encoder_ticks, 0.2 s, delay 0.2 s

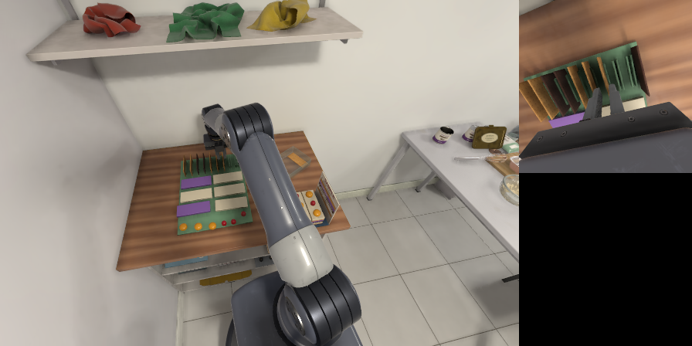R joints -11 66 46 -2 62 16, 697 115 71, 11 -1 -99, -8 -100 0, 16. Torso joints 510. Base. Head -16 50. Camera 16 133 741, 62 -17 -77, -27 -96 0
1926,2804,2566,2027,2750,2231,16,510,0,0,2048,1871,2616

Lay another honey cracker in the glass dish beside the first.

1928,2803,2569,2028,2748,2229,16,510,0,0,2048,1872,2616
